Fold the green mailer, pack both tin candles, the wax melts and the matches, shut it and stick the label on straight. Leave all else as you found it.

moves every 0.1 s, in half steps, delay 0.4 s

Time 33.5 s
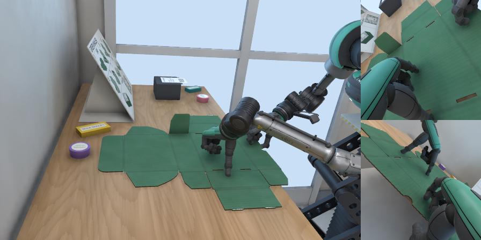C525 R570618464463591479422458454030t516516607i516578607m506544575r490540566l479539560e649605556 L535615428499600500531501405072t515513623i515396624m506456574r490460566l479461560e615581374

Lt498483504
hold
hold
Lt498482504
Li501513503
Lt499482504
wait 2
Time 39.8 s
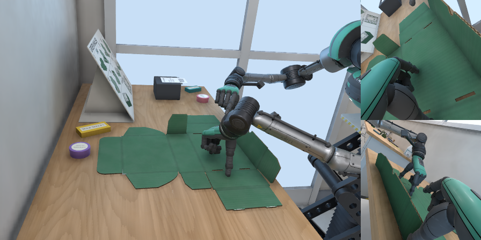C525 R547602486483580442475440424072t515487623i515605624m506544575r490540566l479539560e632585573 L535615428499600500531500405072t515514622i515397624m506456574r490460566l479461560e615581375

R476502437494462499500
R493504435494470499500e449474429
R507504436494480499500t499502501e472486450
R517506442494488499500t499502501e492502472
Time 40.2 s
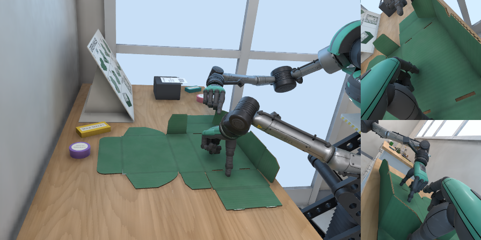C525 R537600480497577436494436423073t516487623i515605624m506544575r490540566l479539560e616585558 L535615428499600500531500405072t515514622i515397624m506456574r490460566l479461560e615581375

R528506451492490498500t499502501
R533508463492492498500t499502500
R535508473495494497500 Lt497493501
R533508483497496497500
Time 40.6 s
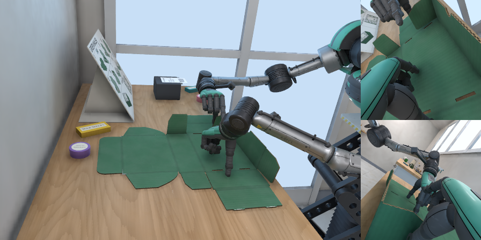C525 R537600468510575434508433426073t515487622i515605624m506544575r490540566l479539560e605580543 L535615428499600500531500405072t515514622i515397624m506456574r490460566l479461560e615581375

R525506489t501501500
hold
R499504498
Rt502500501
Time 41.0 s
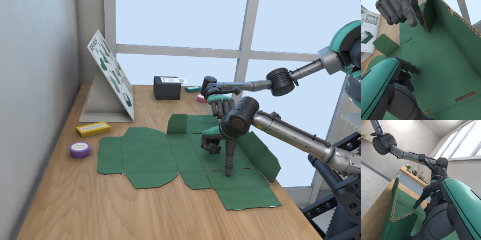C525 R546601460515571431512430430071t514488623i515605624m506544575r490540566l479539560e607583541 L535615428499600500531500405072t515514622i515397624m506456574r490460566l479461560e615581375

hold
hold
Rt502499500
R495506497
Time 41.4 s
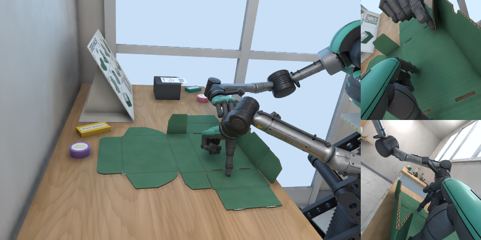C525 R549601459515571431512429430070t514489623i515605624m506544575r490540566l479539560e609586543 L535615428499600500531500405072t515514622i515397624m506456574r490460566l479461560e615581375

hold
hold
R494504499t501499500
hold
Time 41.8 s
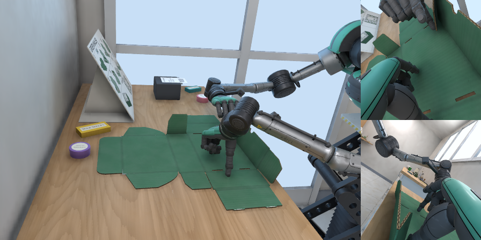C525 R549601459515571431512429430071t515489623i515605624m506544575r490540566l479539560e609586543 L535615428499600500531500405072t515514622i515397624m506456574r490460566l479461560e615581375

hold
R478490505498500501500t501500500i500499500
R460480513499502504500t500506501i500494501
R446480529503506505500t500512501i500489501
R446492545508510502500t500515500i500490500
R456500558510514500500t500513496i500493499
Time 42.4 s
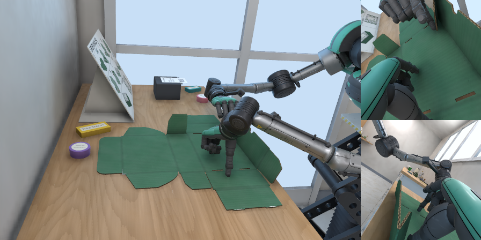C525 R549601459515571431512429430071t515488623i515605624m506544575r490540566l479539560e609586543 L535615428499600500531500405072t515514622i515397624m506456574r490460566l479461560e615581375

R471504563508518500500t500512490i500492491
R487506565508528500500t500512484i500488484e539512571
R498510563508536500500t501510491i501491491e557516583
R486514560516532504500t500509499i501491497m500500498r500500498l500500498e541502569
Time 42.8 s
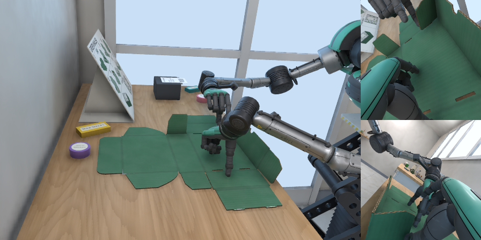C525 R541598465511572432512431429054t516499624i515593626m506544575r490540566l479539560e606582543 L535615428499600500531500405072t515514622i515397624m506456574r490460566l479461560e615581375

R467516556525524508500t500501497i500500496m500500499r500500499l500500499 L501542496
R453518553531518509500t499502498i500498498
R451518552531518509500t500507496i501493497m500500498r500500498l500500498
R455522553532518505500t500498499i500501498m500500501r500500501l500500501
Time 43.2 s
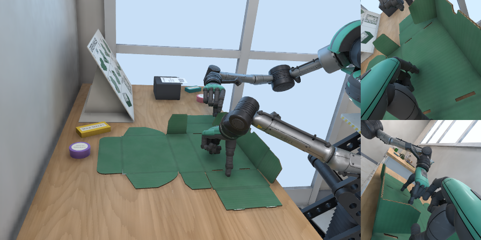C525 R538598480496577436496436423031t516516611i516579614m506544575r490540566l479539560e613583555 L535615428499600500531500405072t515514622i515397624m506456574r490460566l479461560e615581375

R459526552533516501500t500501500i500498498m500500499r500500499l501500500
R462530551534516496500t500494498i499506497m500500502r500500502l500500502
R464530547534516494500t499499500i500499497m500500501r500500501l501500500
R467532546534516494500t500497498i500503498l500500501
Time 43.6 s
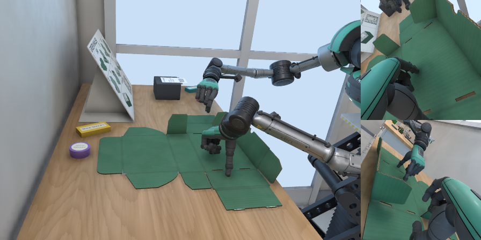C525 R529602492483587454489452413022t516521609i516573611m506544573r490540564l479539558e614579562 L535615428499600500531500405072t515514622i515397624m506456574r490460566l479461560e615581375

R469534546532514493500
R473542539526512494500
R479546530518510494500t500499500
R486534517511504496500
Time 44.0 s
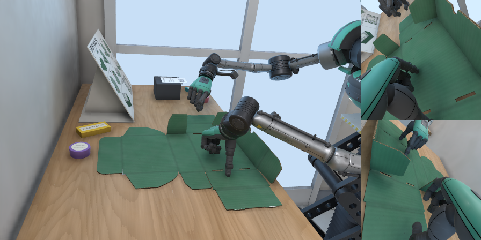C525 R523607503481596478477474406028t515517608i516576607m506544574r490540566l479539559e612574564 L535615428499600500531500405072t515514622i515397624m506456574r490460566l479461560e615581375

hold
hold
hold
hold
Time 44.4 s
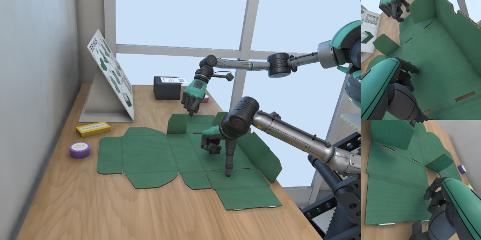C525 R519615511484599495469490405030t516516607i516578607m506544574r490540566l479539560e609571563 L535615428499600500531500405072t515514622i515397624m506456574r490460566l479461560e615581375

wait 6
R497508497
R497512493
R498516491
R498516491
R498512491
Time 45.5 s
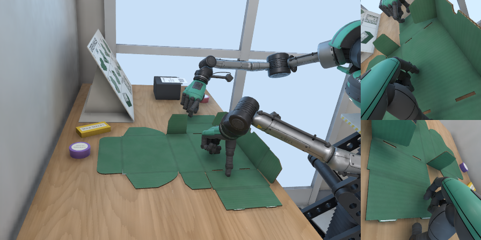C525 R519615512484599496469491405030t516515607i516578607m506544574r490540566l479539560e609571563 L535615428499600500531500405072t515514622i515397624m506456574r490460566l479461560e615581375

R498512489
R497510487
R497508487
R497508487t502500500
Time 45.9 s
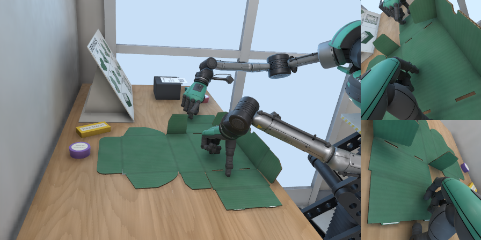C525 R519617511484599496469491405030t515515607i516578607m506544574r490540566l479539560e609572562 L535615428499600500531500405072t515514622i515397624m506456574r490460566l479461560e615581375

R497508487
R497508485
R494504499t503501500
hold
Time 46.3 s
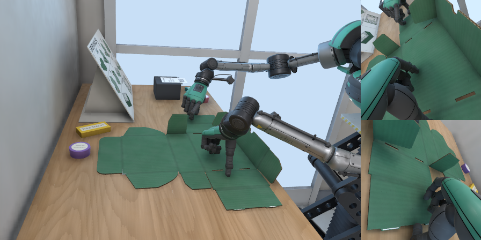C525 R520617509484599496469491405031t515515607i516578607m506544574r490540566l479539560e609572562 L535615428499600500531500405072t515514622i515397624m506456574r490460566l479461560e615581375

hold
Rt502501499
hold
Rt502502499
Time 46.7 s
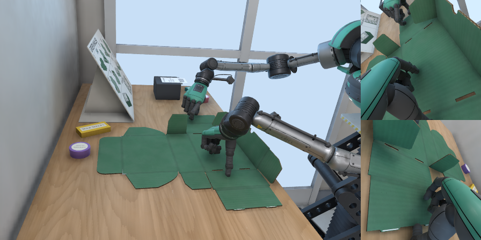C525 R519617509484599496470491405031t515515607i516578607m506544574r490540566l479539560e609572562 L535615428499600500531501405073t515514621i515397625m506456574r490460566l479461560e615581375

hold
R497502493
R500500492500502498500
R500492492
R500484492
R498472489
R499462487t504500499 Lt496493502
R499448479
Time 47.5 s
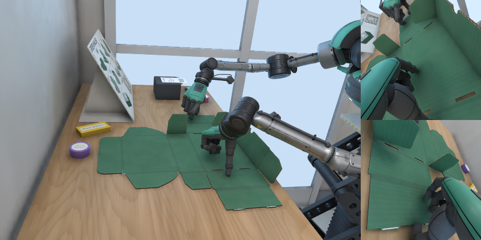C525 R519617509484599496469491405030t516516607i516578607m506544574r490540566l479539560e609572562 L535615428499600500531501405073t515514621i515397625m506456574r490460566l479461560e615581375

R500436473
R503428462498496500500
R507424450496492501500
R511424435489486504500
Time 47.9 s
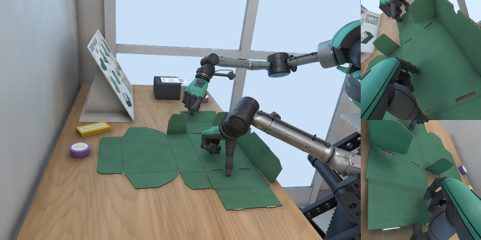C525 R520611508484599496469491405030t515516607i516578607m506544574r490540566l479539560e609570563 L535615428499600500531501405073t515515621i515397625m506456574r490460566l479461560e615581375

R516428424481480504500
R518438414477476503500e485494478
R519450408479478501500
R519464408479480501500t501499500
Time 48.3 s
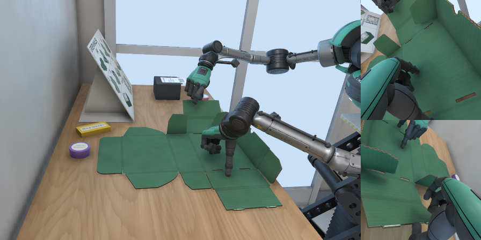C525 R521597502484598494472490405030t517516607i516578607m506544574r490540566l479539560e607566563 L535615428499600501531501405073t515515622i515398625m506456574r490460566l479461560e615581375

R519476410479480501500t500499500
R513488425484484500500t499499500
R506496446490490500500t499499500
R498494481
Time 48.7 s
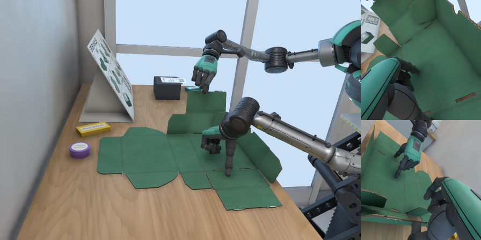C525 R526583486483596479486476404029t518516607i516578607m506544574r490540566l479539560e603565558 L535615428499600501532501405072t515515622i515398625m506456574r490460566l479461560e615581375

R490486516500502500500t499500500
R482478541504502499500t499500500
R481474555509502498500t499500500
R481480545t499500500
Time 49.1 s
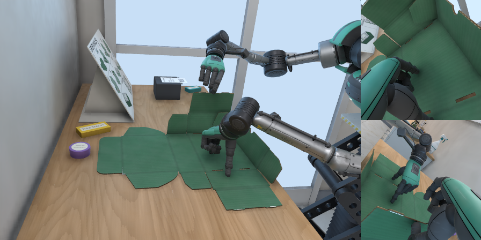C525 R530579471485593467497466406031t518515607i516578607m506544574r490540566l479539560e601567552 L535615428499600501532501405072t515515622i515398625m506456574r490460566l479461560e615581375

R489492522
hold
Lt497493501
R492504498
